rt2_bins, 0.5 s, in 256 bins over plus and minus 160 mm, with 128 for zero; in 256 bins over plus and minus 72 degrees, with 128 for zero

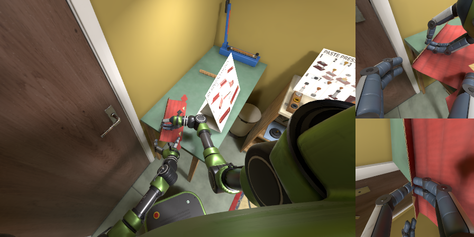R 569 -101 843, 37 69 -62, -29 -55 -78, 0, tips 0 -9 145, 12 5 145, -12 5 145. L 466 -61 851, 92 17 -35, 8 -96 -26, 120, tips 0 104 126, 12 -33 147, -12 -33 147. Base. Head -20 57. Camera 92 -22 1660, 51 -19 -84, -34 -94 0

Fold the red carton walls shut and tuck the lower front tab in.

0 128 127 130 115 134 127 255 128 128 128 128 128 128 128 128 128 128 128 128 128 128 128 10 128 127 129 128 128 128 128 128 128 128 128 128 128 128
